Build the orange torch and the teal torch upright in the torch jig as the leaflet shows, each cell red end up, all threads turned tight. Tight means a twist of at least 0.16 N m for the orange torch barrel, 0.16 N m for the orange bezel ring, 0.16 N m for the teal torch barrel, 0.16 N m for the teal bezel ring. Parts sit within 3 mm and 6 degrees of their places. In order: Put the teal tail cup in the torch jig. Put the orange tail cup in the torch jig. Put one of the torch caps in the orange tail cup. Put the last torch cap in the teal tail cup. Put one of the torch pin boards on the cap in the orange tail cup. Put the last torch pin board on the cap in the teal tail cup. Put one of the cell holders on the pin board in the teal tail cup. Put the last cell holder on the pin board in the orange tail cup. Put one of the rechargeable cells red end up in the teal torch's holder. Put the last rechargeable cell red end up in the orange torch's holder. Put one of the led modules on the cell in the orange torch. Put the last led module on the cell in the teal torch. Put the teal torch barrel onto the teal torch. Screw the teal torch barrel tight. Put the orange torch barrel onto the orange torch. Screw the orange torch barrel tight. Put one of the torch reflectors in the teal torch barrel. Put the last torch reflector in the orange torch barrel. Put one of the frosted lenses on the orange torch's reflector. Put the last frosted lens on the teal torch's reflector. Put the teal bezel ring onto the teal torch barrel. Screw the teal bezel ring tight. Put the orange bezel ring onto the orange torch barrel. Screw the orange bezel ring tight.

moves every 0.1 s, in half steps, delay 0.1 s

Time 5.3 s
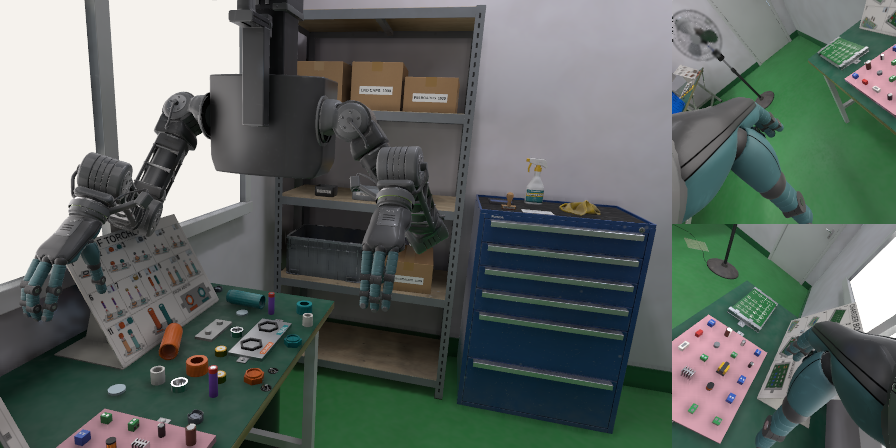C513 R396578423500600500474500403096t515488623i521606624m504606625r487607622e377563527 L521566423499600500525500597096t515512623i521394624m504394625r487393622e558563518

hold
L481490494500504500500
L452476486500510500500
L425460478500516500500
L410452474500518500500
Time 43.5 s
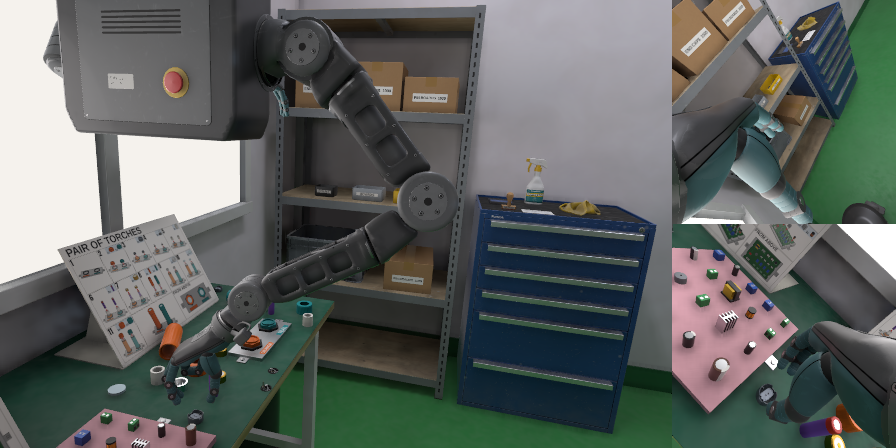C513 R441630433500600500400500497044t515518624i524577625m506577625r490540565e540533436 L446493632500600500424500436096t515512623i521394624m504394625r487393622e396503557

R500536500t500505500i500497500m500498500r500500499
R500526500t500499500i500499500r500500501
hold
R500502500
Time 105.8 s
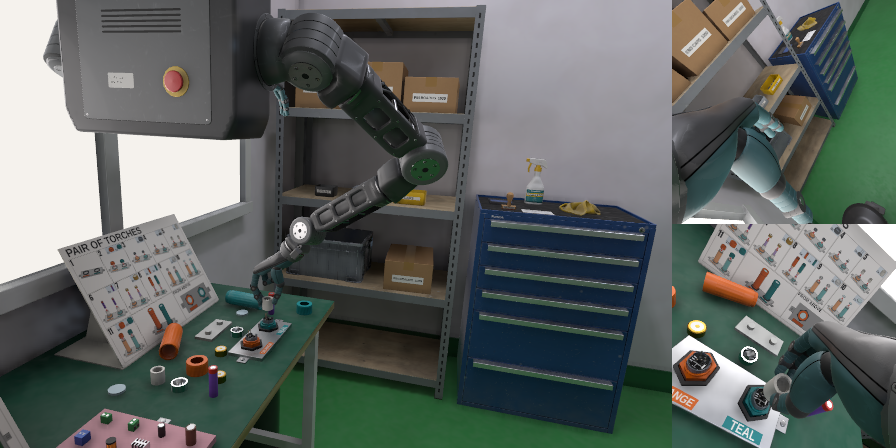C513 R460618527500600500403500525021t515528624i523564625m506564625r489543556e548515491 L446493632500600500424500436096t515512623i521394624m504394625r487393622e396502557

R499512498498500485500
R499516498498500487500
R500518500
R502518501
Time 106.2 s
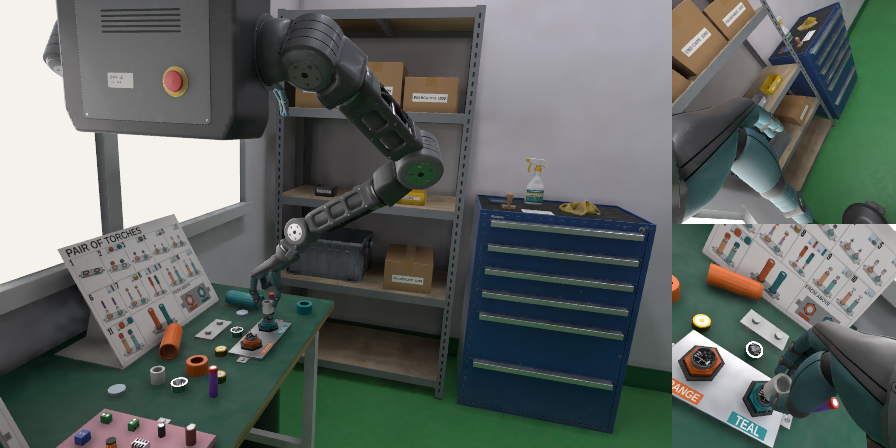C513 R460620526508600499404508525021t515528624i523564625m506564625r489543556e546518490 L446493632500600500424500436096t515512623i521394624m504394625r487393622e396502557

R500518500
R500512500
hold
hold
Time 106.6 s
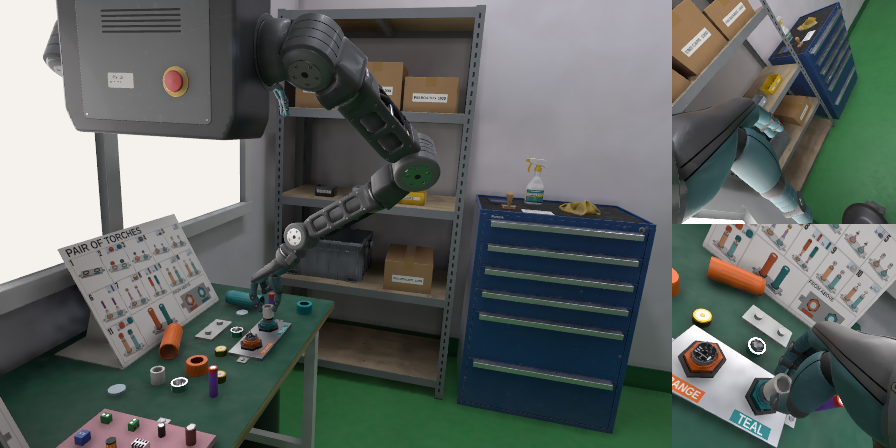C513 R460623526508600499404508525021t515528624i523564625m506564625r489543556e545519491 L446493632500600500424500436096t515512623i521394624m504394625r487393622e396502557

hold
hold
R500502500
R500504500
R500506500
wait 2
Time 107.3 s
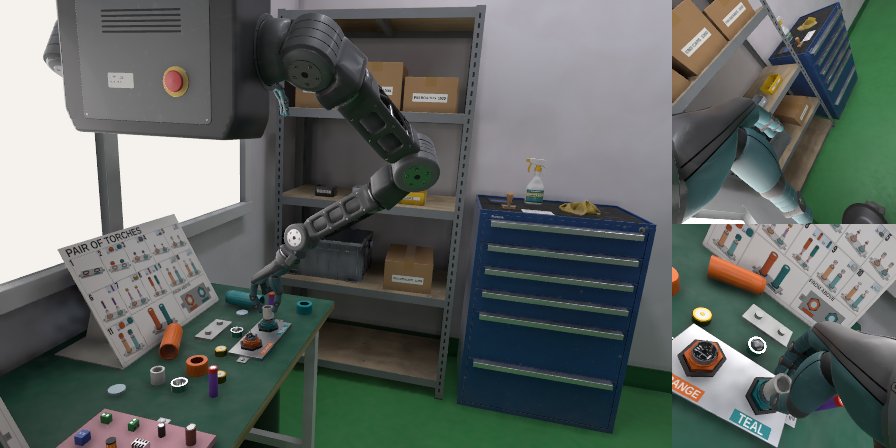C513 R461624526508600499404508525021t515528624i523564625m506564625r489543556e544520491 L446493632500600500424500436096t515512623i521394624m504394625r487393622e396502557

R498500499
R498500501
R498500499501500504500
R502502501502500509500
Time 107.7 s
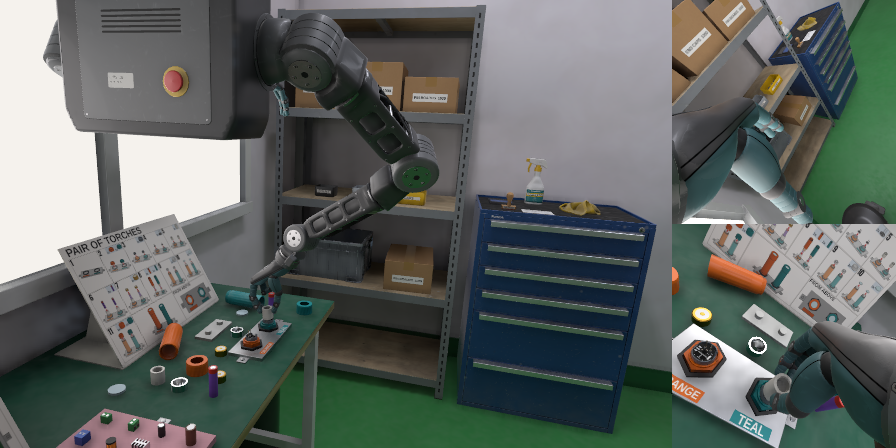C513 R460624526508600499404508525021t515528624i523564625m506564625r489543556e544520491 L446493632500600500424500436096t515512623i521394624m504394625r487393622e396502557

R507502498503500511500
R506502500503500511500
R506502500502500509500
hold
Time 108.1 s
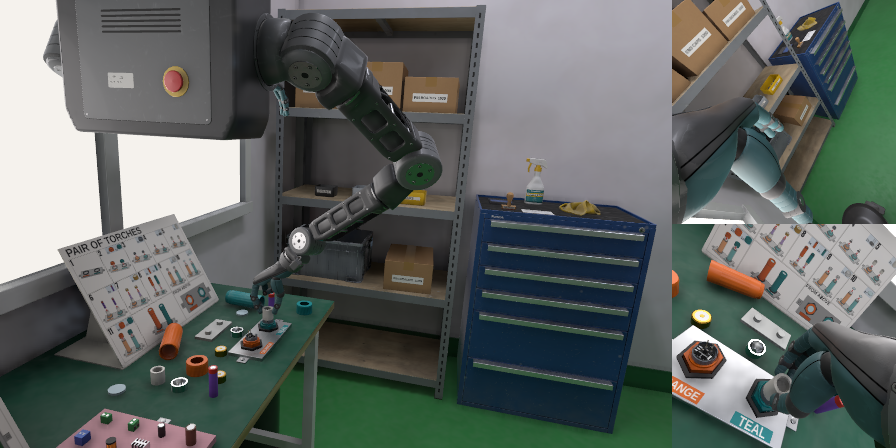C513 R461625526500600501403500525021t515528624i523564625m506564625r489543556e546518492 L446493632500600500424500436096t515512623i521394624m504394625r487393622e396502557

R500500500
hold
hold
Rt500507498i500497499m500497499
Rt500501500i500499500m500499500
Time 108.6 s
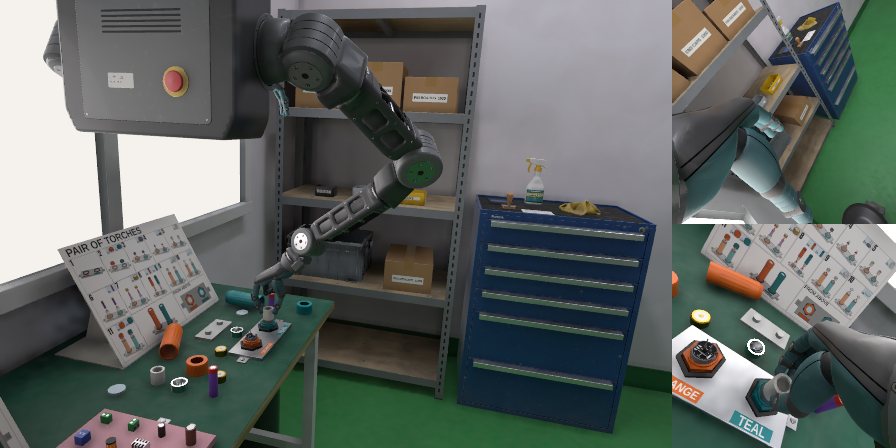C513 R461625526499600501403499525021t515528624i523564625m506564625r489543556e546518492 L446493632500600500424500436096t515512623i521394624m504394625r487393622e396502557

Rt500498500i500502500m500502500
Rt500496500i500504500m500504500
Rt500492500i500510500m500510500r500499502
Rm500509500r501498506
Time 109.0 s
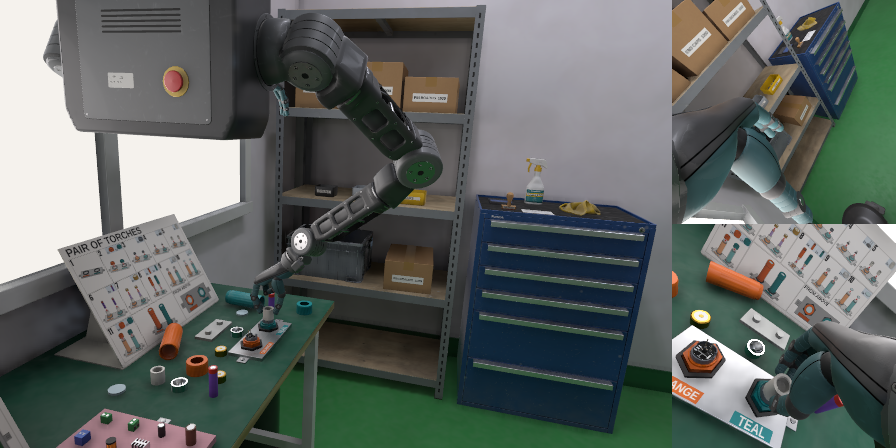C513 R461625526499600500403499525031t515523624i524569625m506569625r489543556e546518492 L446493632500600500424500436096t515512623i521394624m504394625r487393622e396502557

Rr501497507
Rr501498506
Rr500500505
hold
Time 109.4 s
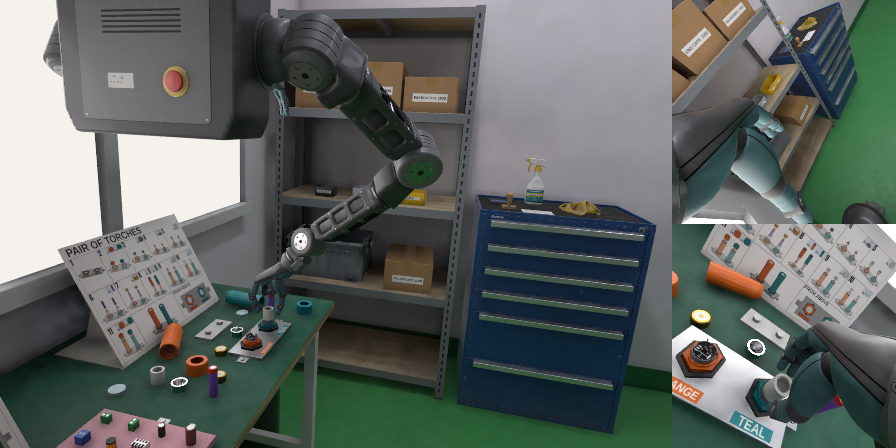C513 R461625526499600500403499525042t515518624i524575625m506575625r490540564e546518492 L446493632500600500424500436096t515512623i521394624m504394625r487393622e396502557

Rm501500500
Rr500500501
Rt500501500
hold
R496488493500498500500
R487466482
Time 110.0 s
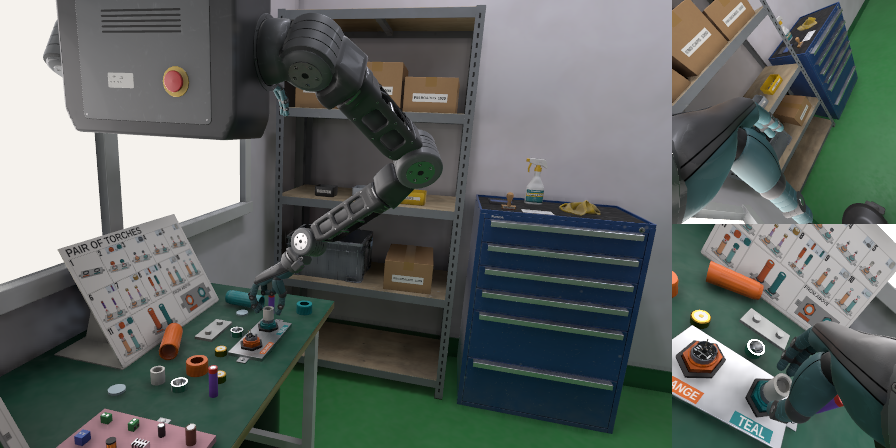C513 R461625526499600500403499525041t515519624i524575625m507575625r490540566e546517492 L446493632500600500424500436096t515512623i521394624m504394625r487393622e396502557

R468462460500494500500
R449480433500490500500
R433496414500486500500
R429502409500486500500
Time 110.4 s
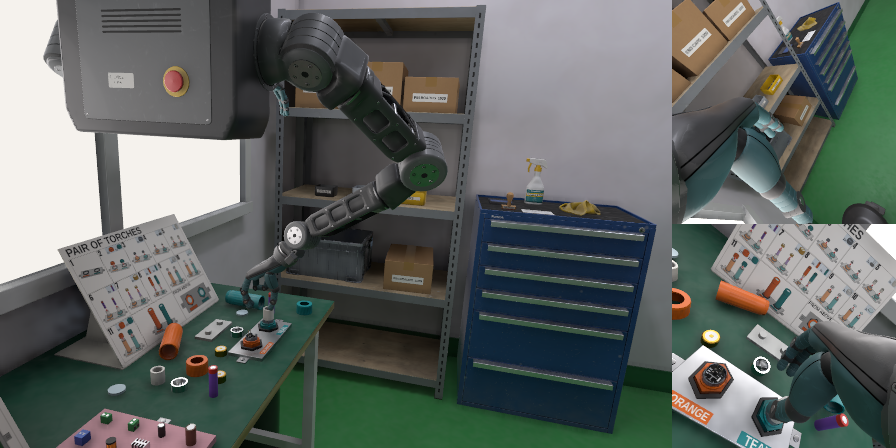C513 R453619516499600501402499520041t515519624i524575625m507575625r490540566e546522485 L446493632500600500424500436096t515512623i521394624m504394625r487393622e396502557

R431502409500486500500
R431502409500486500500
R428502410500486500500
R429502409500486500500
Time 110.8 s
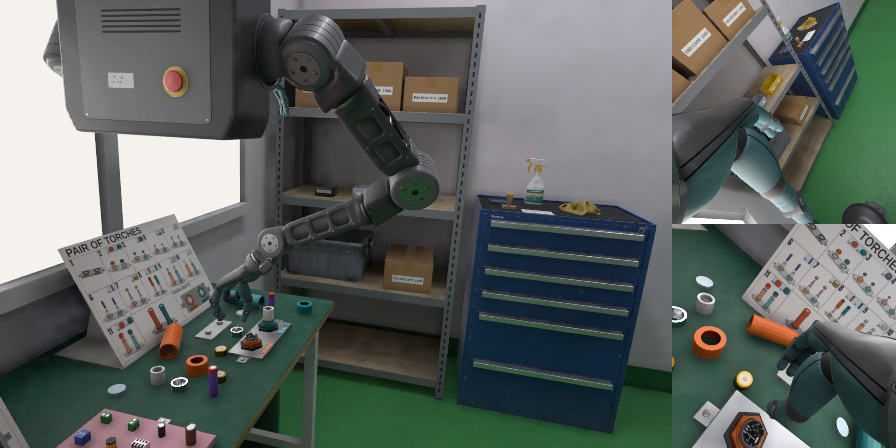C513 R441619500500600500401500511041t515519624i524575625m507575625r490540566e542529479 L446493632500600500424500436096t515512623i521394624m504394625r487393622e396502557

R431502409500486500500
R431502409500486500500e454538478
R431502409499486498500
R432502412499486498500
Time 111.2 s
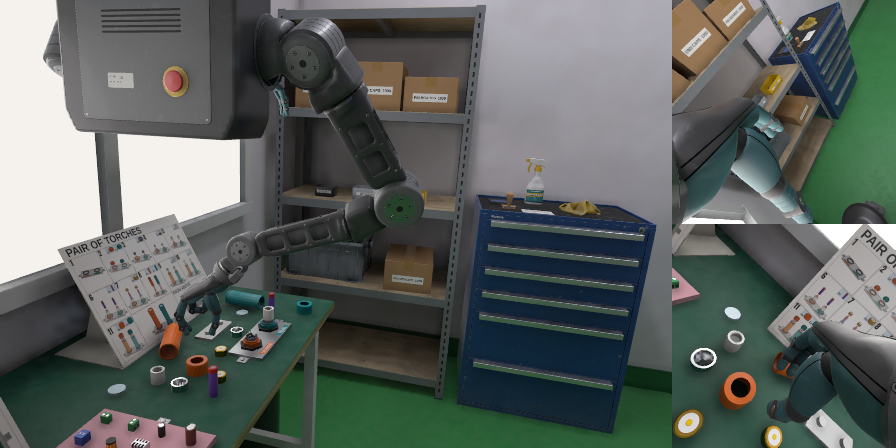C513 R424620478500600500400500500041t515519624i524575625m507575625r490540566e531540472 L446493632500600500424500436096t515512623i521394624m504394625r487393622e396502557

R438502418500488500500
R449502431500490500500
R465502455500492500500
R483500480
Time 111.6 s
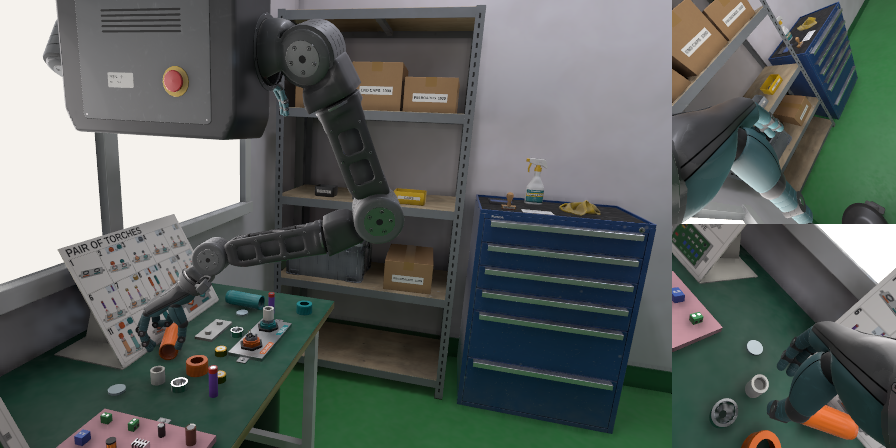C513 R414620464501600500400501493041t515519624i524575625m507575625r490540566e523544468 L446493632500600500424500436096t515512623i521394624m504394625r487393622e396502557

hold
hold
hold
R500522500
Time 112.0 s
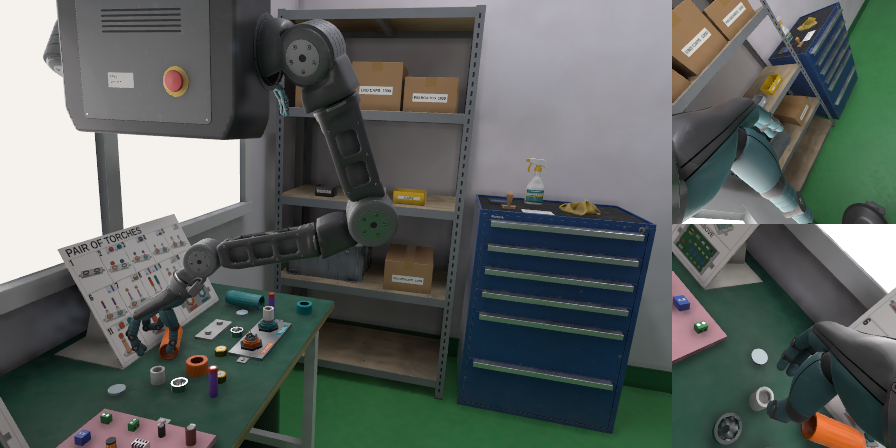C513 R411620461501600500400501491041t515519624i524575625m507575625r490540566e521545467 L446493632500600500424500436096t515512623i521394624m504394625r487393622e396502557

R500544500
R500550500
R500542500
R499538502
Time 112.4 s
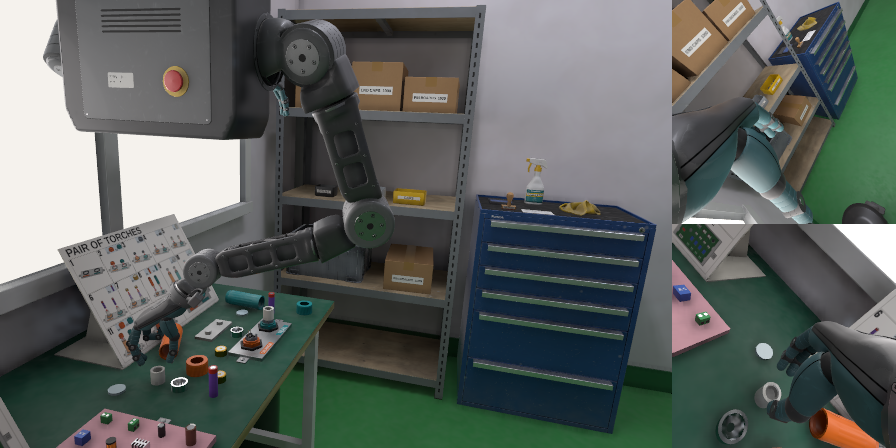C513 R411628461501600500400501491041t515519624i524575625m507575625r490540566e518547467 L446493632500600500424500436096t515512623i521394624m504394625r487393622e396502557

R499534502
R500520500
hold
hold
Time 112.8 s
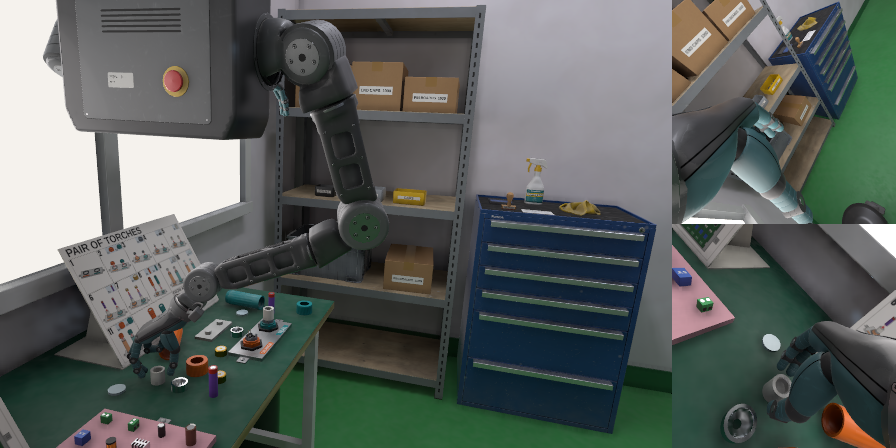C513 R411633462501600500400501491041t515519624i524575625m507575625r490540566e517547467 L446493632500600500424500436096t515512623i521394624m504394625r487393622e396502557

hold
Rt500505500i500496500m500495500
hold
Rt500505500i500496500m500495500
Rt500504500i500496500m500495500
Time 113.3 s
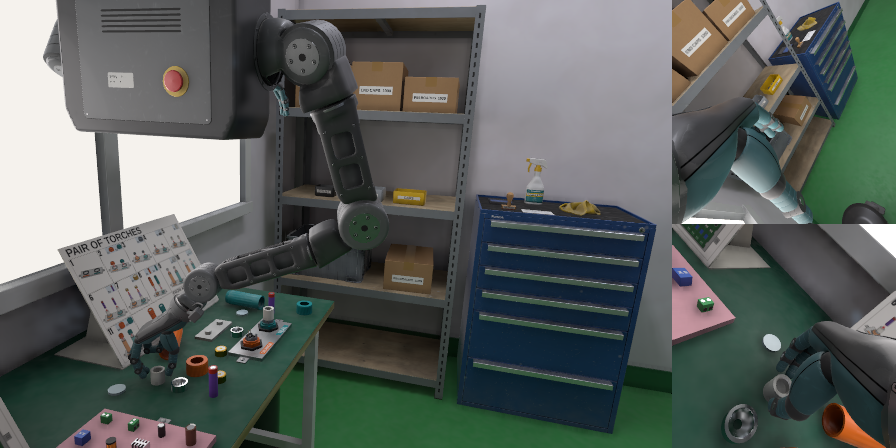C513 R411633461500600500400501491033t515523624i524571625m507571625r490540566e517547467 L446493632500600500424500436096t515512623i521394624m504394625r487393622e396502557

Rt500504500i500496500m500495500
Rt500504500i500496500m500495500
Rt500504500i500496500m500495500
Rt500499500i500496500m499500500
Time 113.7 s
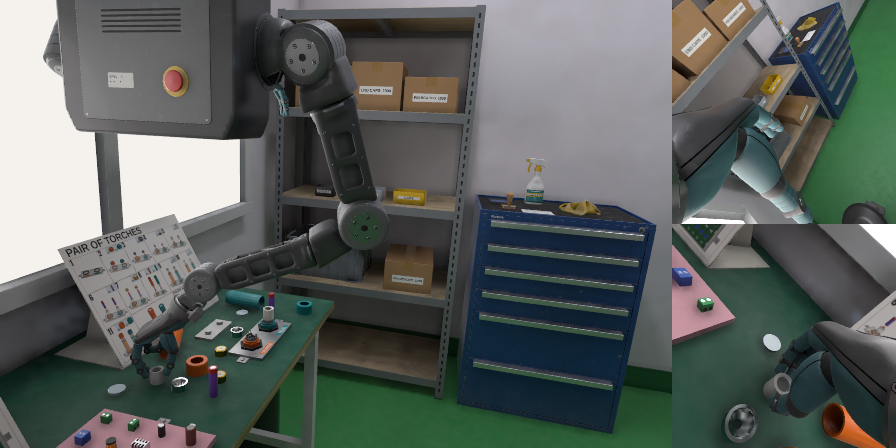C513 R411633461501600500400501491025t515526625i524567625m507566625r490540566e517547467 L446493632500600500424500436096t515512623i521394624m504394625r487393622e396502557

Rt500499500i500496501m500501500
Rt500502499i500501500m500499499
Rt501509498i500499499m500496499r500500499
Rt501511498i500498499m500495499r500500497
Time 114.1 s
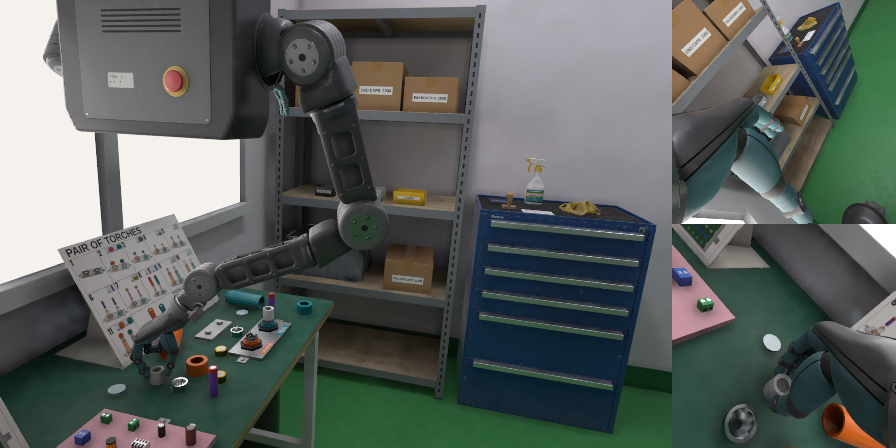C513 R411633461500600500400501491024t515526624i524565626m507566625r490540566e517547467 L446493632500600500424500436096t515512623i521394624m504394625r487393622e396502557

R499502502t500509498
Rt500509498i499496499m500494498r500500497
Rt500510498i499495499r500500497
Rt501511497i499495498m499493497
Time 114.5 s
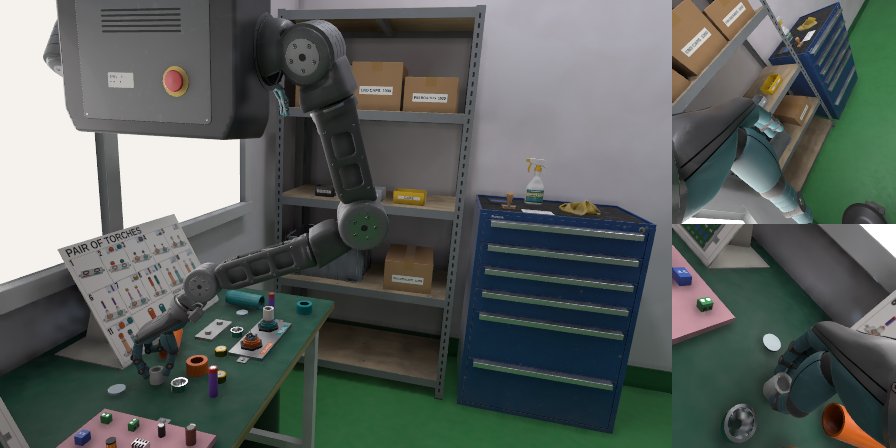C513 R411633462500600500400500491022t515528624i524565625m507565625r490540563e516547467 L446493632500600500424500436096t515512623i521394624m504394625r487393622e396502557

R502500501t501512497r500500497
Rt501513497
Ri499495499r500501497
Ri499494499r500501497
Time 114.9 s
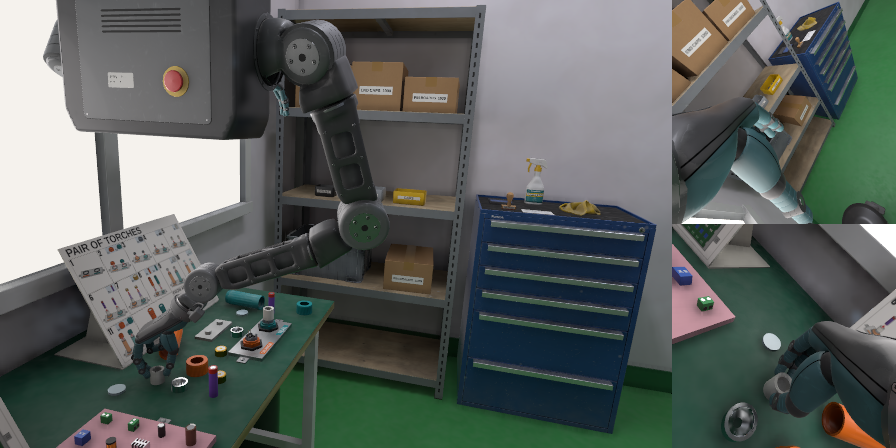C513 R411633462501600500400501491021t515528624i524565625m506564625r490540559e517547467 L446493632500600500424500436096t515512623i521394624m504394625r487393622e396502557

R501482502m500493498
R505454506
R520440518500502500500t500514496r500501499
R543446538
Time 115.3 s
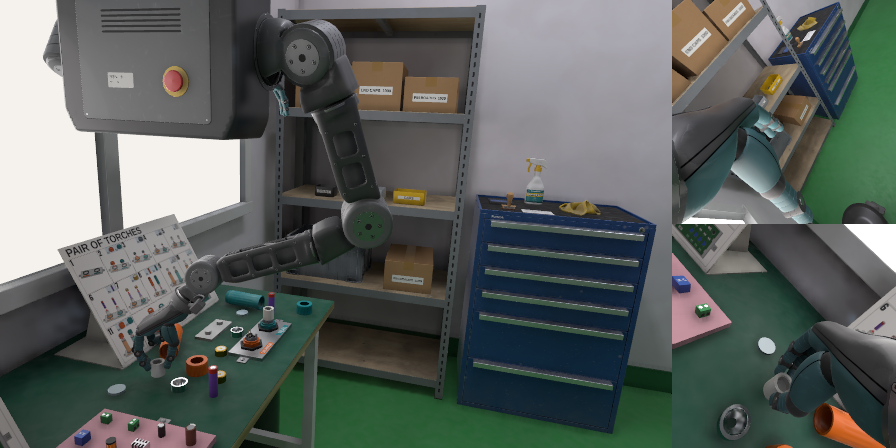C513 R413626463500600500400500491021t515528624i524564625m506565625r490542556e521545468 L446493632500600500424500436096t515512623i521394624m504394625r487393622e396502557

R563464556500504500500r500502499
R572480569500504500500m500492497
R574488569500504500500
R574492569500504500500e555450541
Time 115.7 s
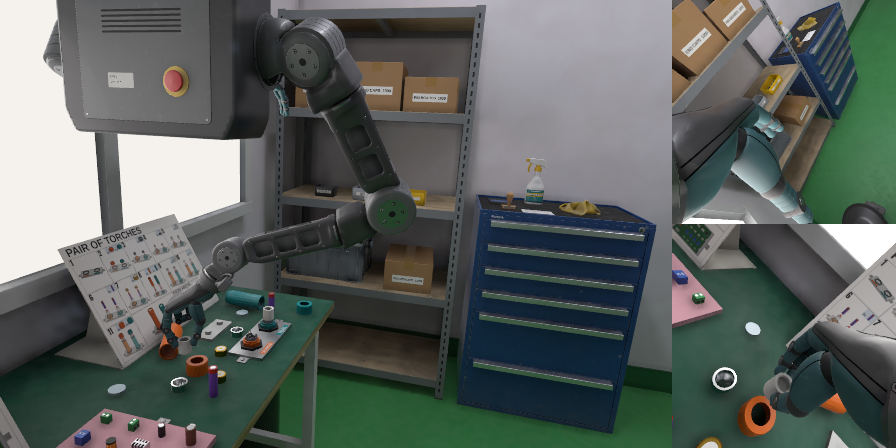C513 R427620476500600500400500494021t515528624i524565625m506565625r490544555e533537474 L446493632500600500424500436096t515512623i521394624m504394625r487393622e396502557

R576494568500504500500
R576492570500504500500
R574492569498504499500
R574492569498506499500
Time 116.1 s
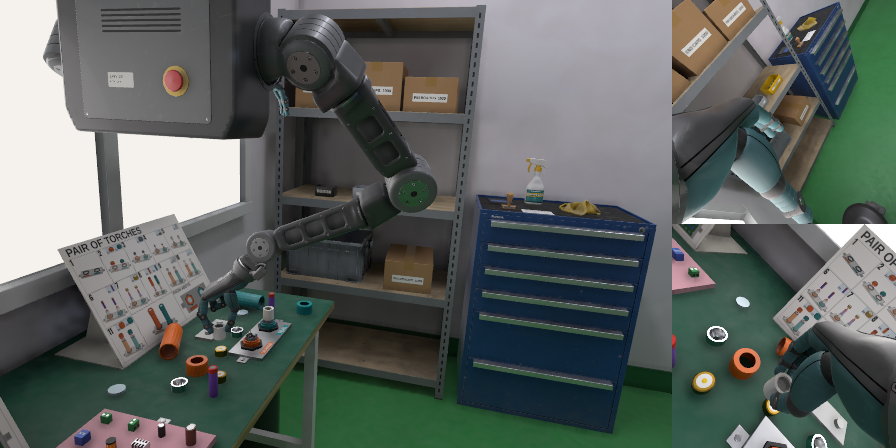C513 R442619490500600500400500497021t515528624i524565625m506565625r490544555e543526482 L446493632500600500424500436096t515512623i521394624m504394625r487393622e396502557

R567494563
R555494549500504500500
R534496533
R515498515
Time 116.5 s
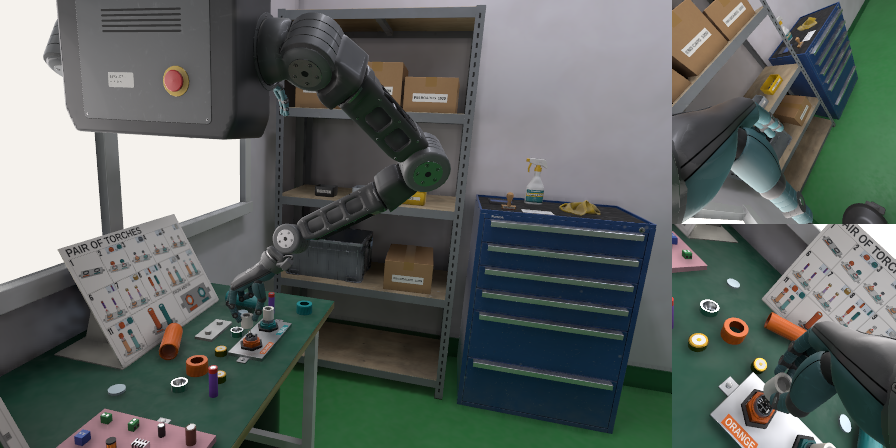C513 R453618501500600500400500500021t515528624i524565625m506565625r490544555e549517487 L446493632500600500424500436096t515512623i521394624m504394625r487393622e396502557

hold
hold
R501508498502500492500
R501514498504500487500
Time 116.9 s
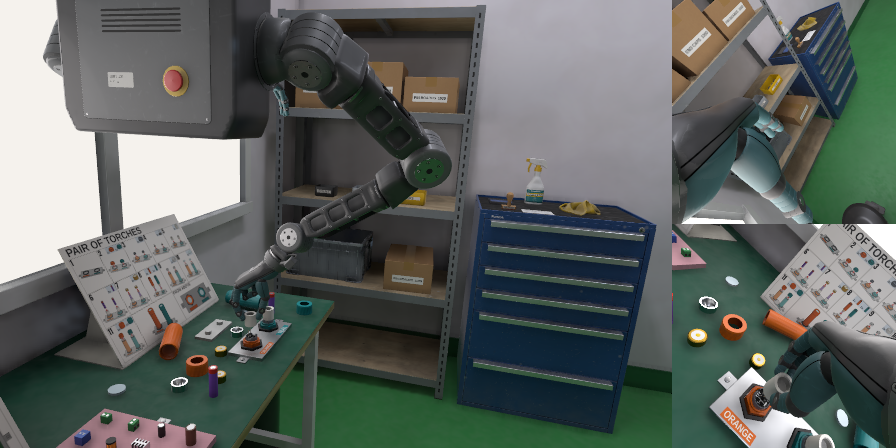C513 R454618501502600500400502500021t515528624i524565625m506565625r490544555e549518487 L446493632500600500424500436096t515512623i521394624m504394625r487393622e396502557

R499518498
R499518502501500496500
R501520502
R498518499
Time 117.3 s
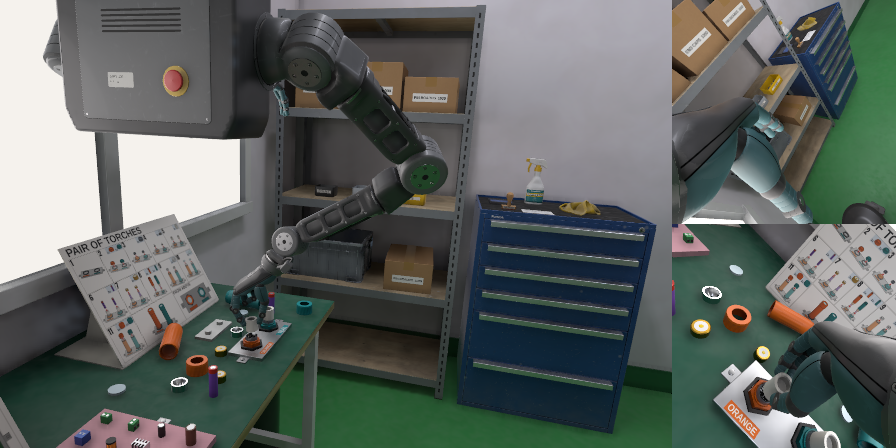C513 R454621501507600501400507500021t515528624i524565625m506565625r490544555e547520486 L446493632500600500424500436096t515512623i521394624m504394625r487393622e396502557

R501512498
hold
hold
hold
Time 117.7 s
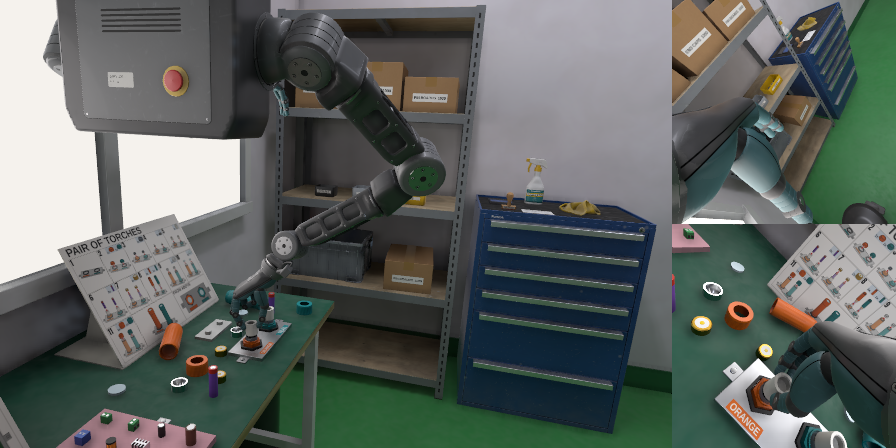C513 R454623501507600501400507500021t515528624i524565625m506565625r490544555e546521486 L446493632500600500424500436096t515512623i521394624m504394625r487393622e396502557

hold
R500502500
hold
R500504500
R499504502
hold
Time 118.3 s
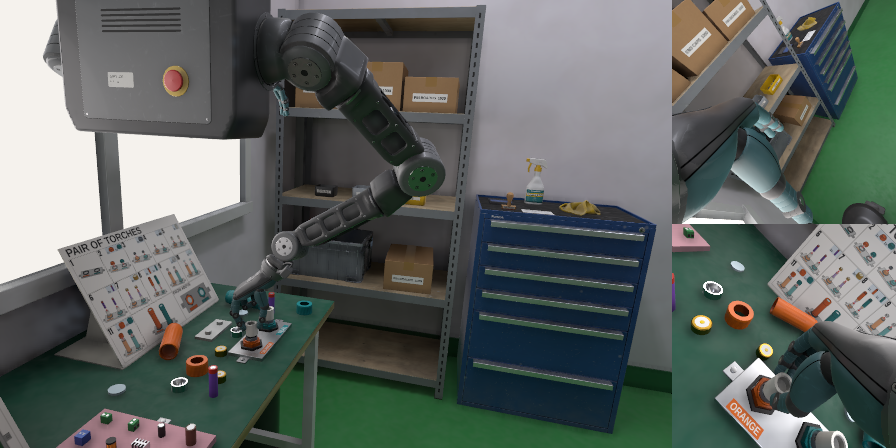C513 R454624501507600501400507500021t515528624i524565625m506565625r490544555e546521486 L446493632500600500424500436096t515512623i521394624m504394625r487393622e396502557

R498500501
R496500499
hold
R500502500501500504500
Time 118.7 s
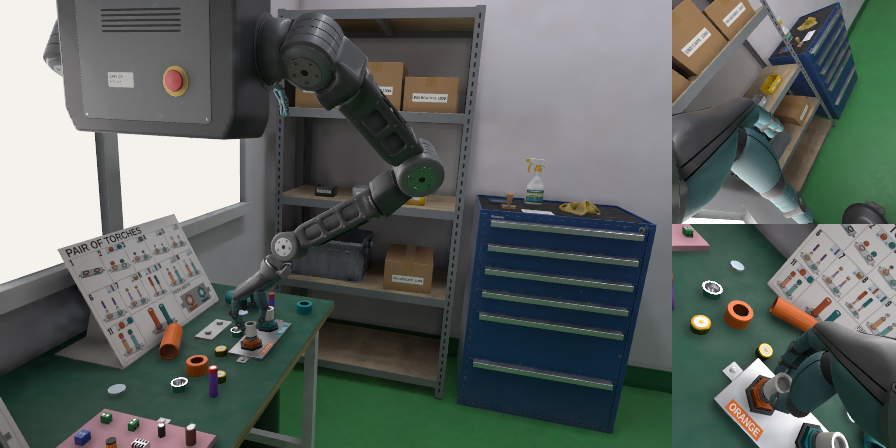C513 R454624501507600501400507500021t515528624i524565625m506565625r490544555e545522486 L446493632500600500424500436096t515512623i521394624m504394625r487393622e396502557

R504502499502500509500
R506502500503500511500
R506502500503500511500
R504502499502500507500
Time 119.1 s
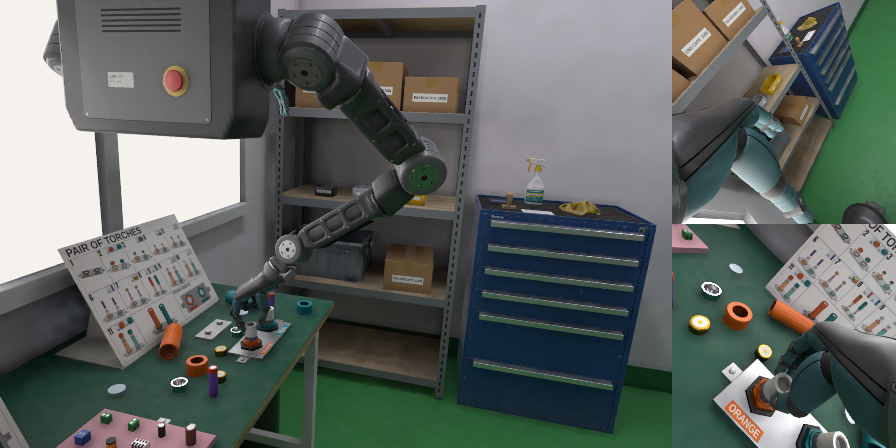C513 R454625501500600503400500500021t515528624i524565625m506565625r490544555e547520486 L446493632500600500424500436096t515512623i521394624m504394625r487393622e396502557

Rt500513497i499493498
hold
hold
Rt500510498i499495499m500494498
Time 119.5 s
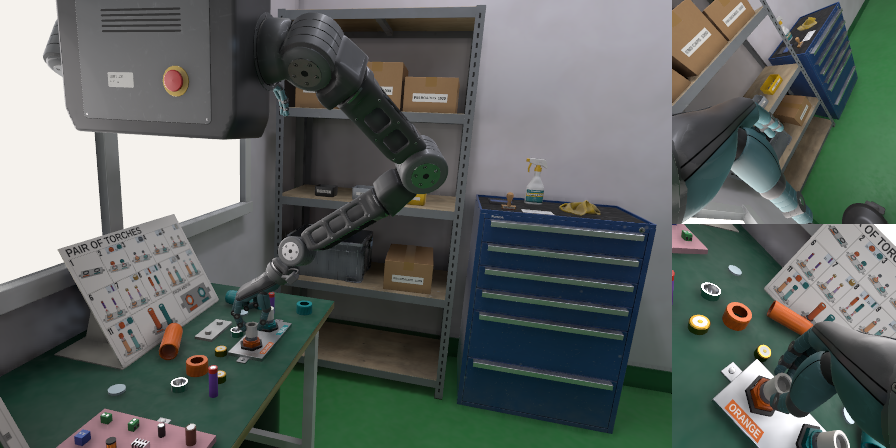C513 R455625501498600504400498500021t514528625i524564625m506564625r490544555e547520486 L446493632500600500424500436096t515512623i521394624m504394625r487393622e396502557

Rt500504499i500499499m500498499
Rt500499500i500501500m500501500
Rt500497500i500504500m500503500
Rt500495500i500505500m500505500
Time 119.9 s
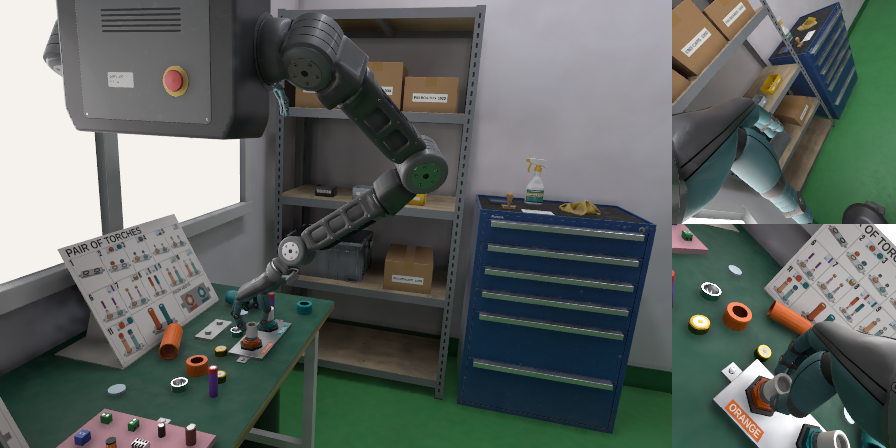C513 R455625501499600504400499500025t514526625i524566625m506566625r490544555e547520486 L446493632500600500424500436096t515512623i521394624m504394625r487393622e396502557

Rt501492500i500509500m500509500r500498504
Rt501494500i500506500m500507500r500497506
Rt501497500m500504500r500498507
Rr500499506
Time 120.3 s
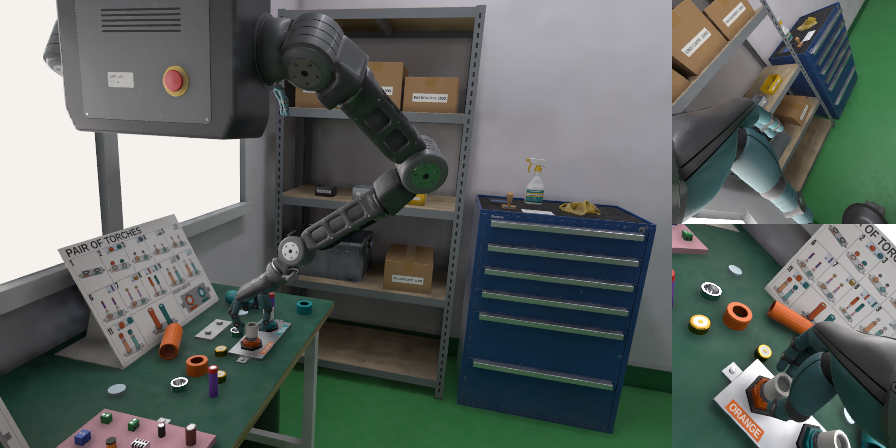C513 R455625501499600503400499500039t515519625i524573625m506574625r490541560e547520486 L446493632500600500424500436096t515512623i521394624m504394625r487393622e396502557

Rr500499504
Rr500499503
Rt500501500
Rr500500501
hold
R499496502
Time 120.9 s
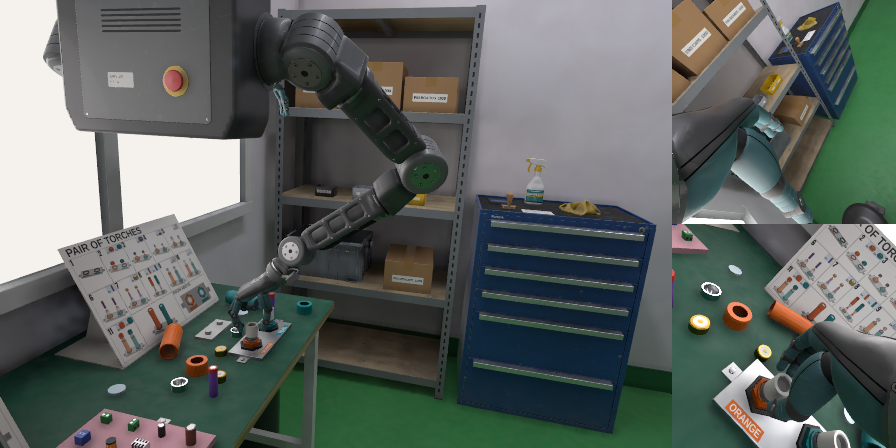C513 R455625501499600503400499500039t515520625i524573625m506574625r490540566e547520486 L446493632500600500424500436096t515512623i521394624m504394625r487393622e396502557

R501474513
R502454528500498500500
R505458562500496500500
R505474589498494499500
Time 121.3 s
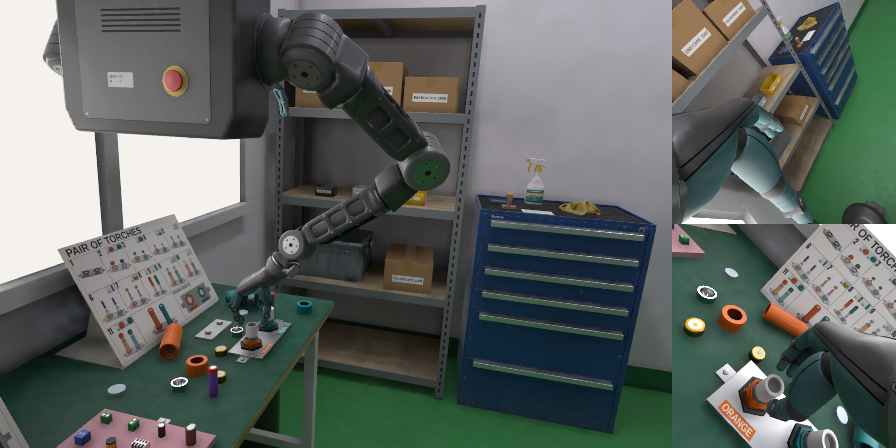C513 R455619505499600503400499499039t515520625i524573625m506574625r490540566e548515491 L446493632500600500424500436096t515512623i521394624m504394625r487393622e396502557

R506484610e469452591
R508486610499496498500e473472559
R509486605496496499500e477494531
R505484604496494499500
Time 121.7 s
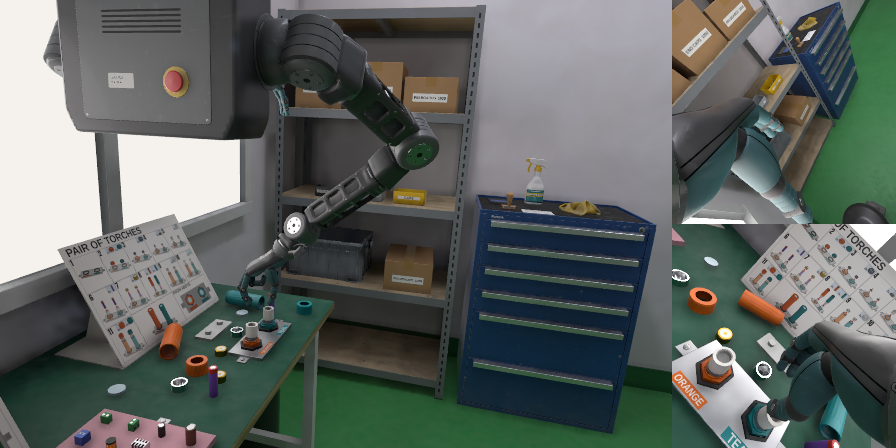C513 R456616524499600503400499496039t515520625i524573625m506574625r490540566e544508503 L446493632500600500424500435096t515512623i521394624m504394625r487393622e396502557

R507484606
R506486602498496499500
R507488585498496499500
R504490566e472502523
